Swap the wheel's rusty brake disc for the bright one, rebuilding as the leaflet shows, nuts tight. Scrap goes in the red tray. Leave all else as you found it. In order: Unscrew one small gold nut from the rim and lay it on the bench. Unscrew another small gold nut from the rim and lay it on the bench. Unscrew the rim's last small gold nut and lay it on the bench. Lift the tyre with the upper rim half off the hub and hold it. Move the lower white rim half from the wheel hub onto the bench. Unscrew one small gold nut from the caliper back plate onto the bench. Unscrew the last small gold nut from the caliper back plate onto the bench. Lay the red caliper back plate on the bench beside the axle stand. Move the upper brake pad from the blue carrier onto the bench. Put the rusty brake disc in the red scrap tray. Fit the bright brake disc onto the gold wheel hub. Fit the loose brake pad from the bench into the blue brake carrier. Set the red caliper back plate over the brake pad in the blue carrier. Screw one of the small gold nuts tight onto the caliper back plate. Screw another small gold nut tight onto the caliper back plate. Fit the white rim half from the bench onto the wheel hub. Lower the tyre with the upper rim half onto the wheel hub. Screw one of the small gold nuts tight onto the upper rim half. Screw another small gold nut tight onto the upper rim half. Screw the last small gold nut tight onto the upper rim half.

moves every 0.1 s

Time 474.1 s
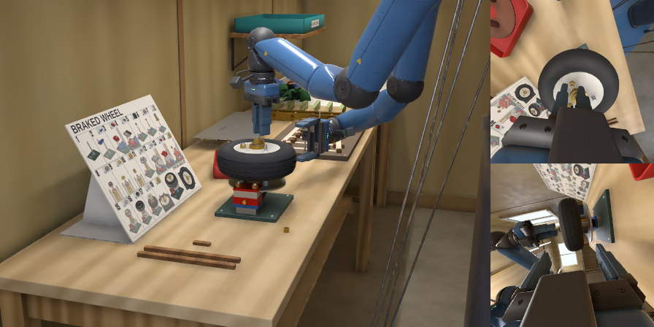C515 R536603675440500420500600500087e606560664 L509588643500600500561500421019e559548584

L500500500500447500500
L500500500500447500500
L500500500500447500500
L500499500500447500500
L501499500500447500500
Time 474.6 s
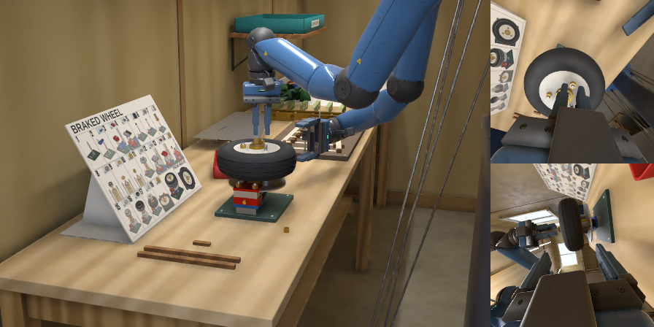C515 R536603675440500420500600500087e606560664 L509588643500600500600500509019e559548584

L501500500500447500500
L500500500500447500500
L500500500500447500500
L500500500500446500500
L500500500500446500500
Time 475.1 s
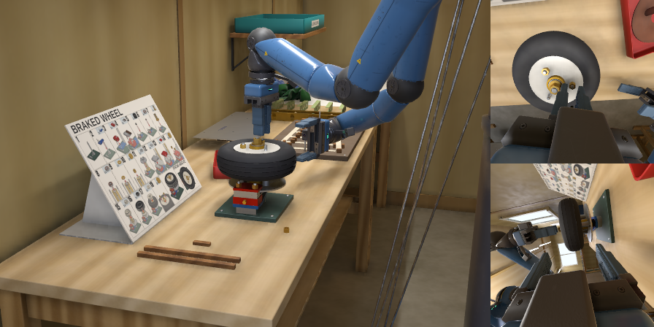C515 R536603675440500420500600500087e606560664 L509589643500600500545500589019e559548584

L500499500500447500500
L500499500500447500500
L500500500500447500500
L500500499500447500500
L500499499501447500500
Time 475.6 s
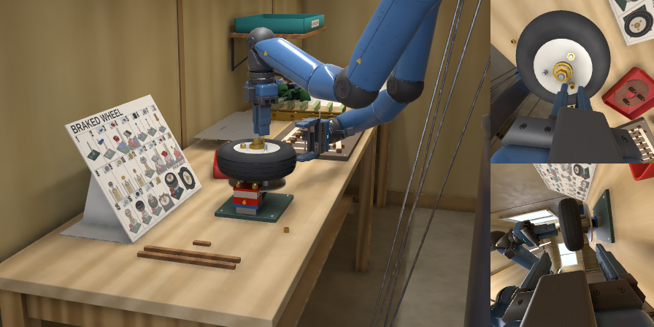C515 R536603675440500420500600500087e606560664 L509588643500600500449500586019e559548584

L501500500501447500500
L501500500500447500500
L500500500500447500500
L500500500500447500500
L500501500500451500500
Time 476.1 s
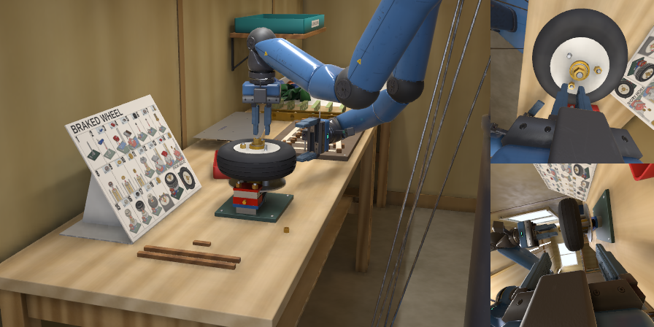C515 R536603675440500420500600500087e606560664 L509589643500600500400500504019e559548583

L500508500500469500500
L500515500500489500500
L500512500
L500505500
hold
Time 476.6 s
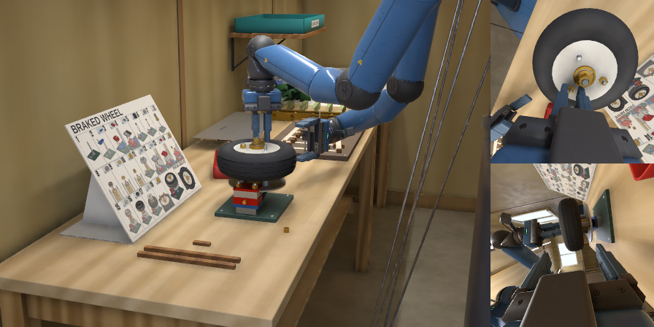C515 R536603675440500420500600500087e606560664 L509593643500600500401500485019e560549583

hold
L501500500500500500481
hold
hold
hold
L499500499500504500500
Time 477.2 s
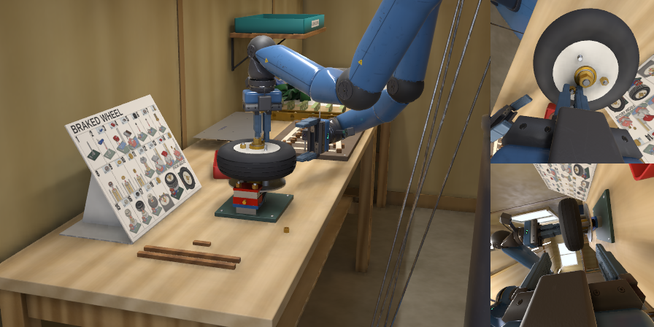C515 R536603675440500420500600500087e606560664 L509593643500600500401500485012e560549583

L499500499500522500500
L499500499500542500500
L499500499500551500500
L500500499500553500500
L500500499500553501500
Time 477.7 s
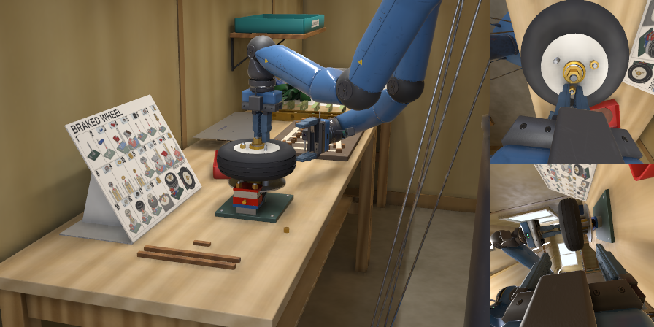C515 R536603675440500420500600500087e606560664 L509593643500600500416500555012e560549583

L499500500500553500500
L499500500499553500500
L499500499500553501500
L499500499500553500500
L499499499500553500500
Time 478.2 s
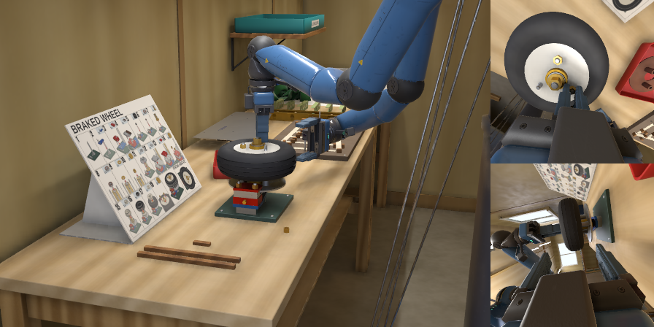C515 R536603675440500420500600500087e606560664 L509593643500600500501500600012e560549583

L499499499500552500500
L499499499500552501500
L499499499500553501500
L499499499500553501500
L499499500500553500500
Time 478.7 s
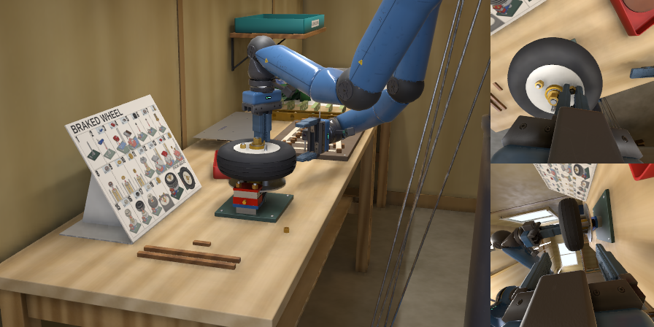C515 R536603675440500420500600500087e606560664 L509593643500600500585500553012e560549583

L499499500500553500500
L498499500500553500500
L499499500500553501500
L499499499501553501500
L499499499500553500500
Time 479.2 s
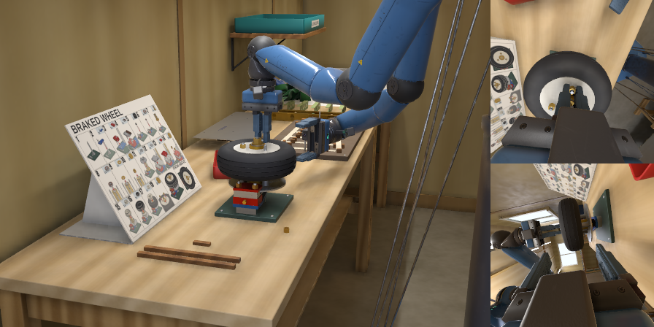C515 R536603675440500420500600500087e606560664 L509594643500600500590500457012e560549583

L498499499500553500500
L499499499500553501500
L498499499500553501500
L496499500500550501500
L496499500501531501500
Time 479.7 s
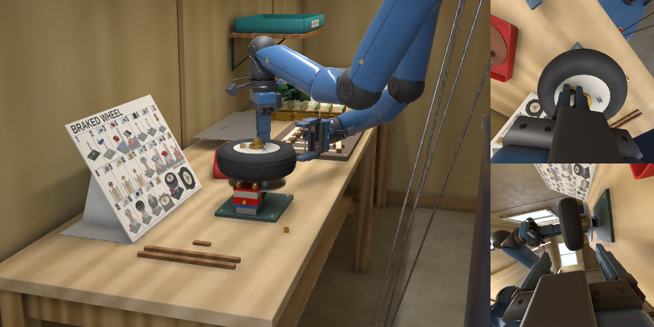C515 R537602675440500420500600500087e606560664 L510593643501600500516499401012e560549583

L496499500501512501500
hold
hold
L496499501500520501500
L496499501500536501500
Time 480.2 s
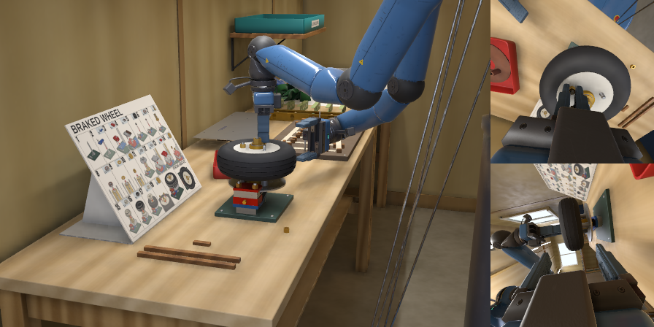C515 R537602675440500420500600500087e606560664 L510593643501600499495499400013e560549583

L496499501501527501500
hold
hold
hold
L497499500500500501510
L497499500500500501505
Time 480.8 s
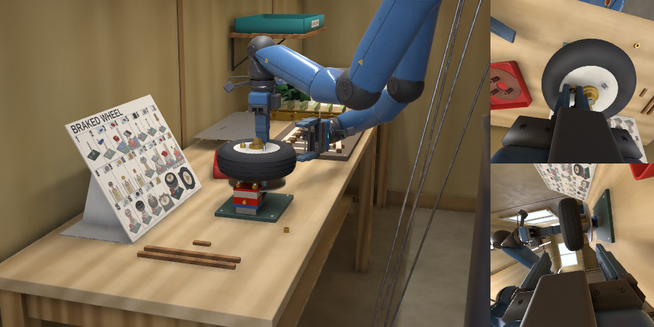C515 R536603675440500420500600500087e606560664 L510593643501600500471500404013e560549583

hold
hold
L498500498
hold
hold
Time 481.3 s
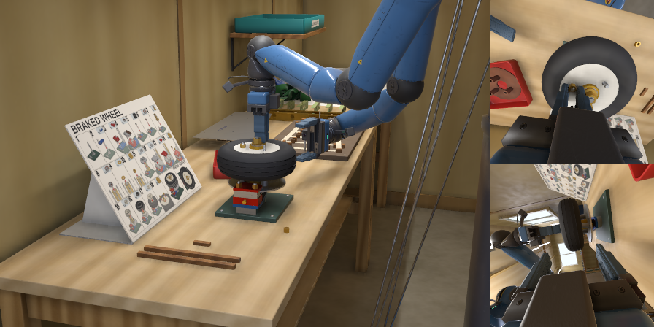C515 R536603675440500420500600500087e606560664 L509593643500600500471500404018e560549583

hold
hold
hold
hold
L500491499
